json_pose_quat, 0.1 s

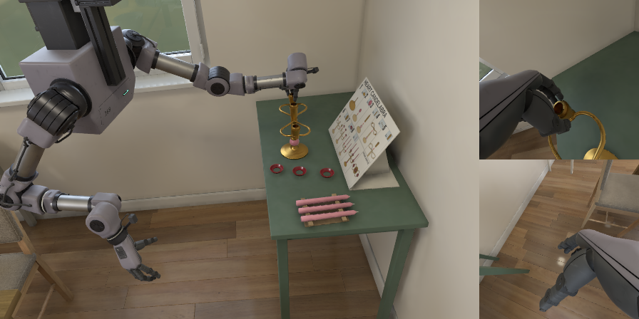R 241 -297 70, 36 55 -75, 26 -84 -48, 96, tips 15 -12 123, 26 105 124, 5 106 125, -16 106 122, -40 102 103. L 582 526 215, 0 0 -100, 46 -89 0, 41, tips 15 -19 124, 23 -75 125, 5 -75 126, -11 -40 66, -27 -38 59. Base. Camera 784 -922 1033, -25 74 -62, 97 24 -10
{"right": {"position": [0.241, -0.297, 0.070], "rotation": [0.277, -0.934, -0.075, -0.214], "gripper": 0.096, "thumb": [0.015, -0.012, 0.123], "index": [0.026, 0.105, 0.124], "middle": [0.005, 0.106, 0.125], "ring": [-0.016, 0.106, 0.122], "little": [-0.040, 0.102, 0.103]}, "left": {"position": [0.582, 0.526, 0.215], "rotation": [0.001, 0.972, 0.235, -0.001], "gripper": 0.041, "thumb": [0.015, -0.019, 0.124], "index": [0.023, -0.075, 0.125], "middle": [0.005, -0.075, 0.126], "ring": [-0.011, -0.040, 0.066], "little": [-0.027, -0.038, 0.059]}, "base": [0.000, 0.000, 0.000]}

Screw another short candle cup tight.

{"right": {"position": [0.242, -0.297, 0.070]}, "left": {"rotation": [0.001, 0.973, 0.233, -0.001], "gripper": 0.040, "middle": [0.005, -0.073, 0.126]}}
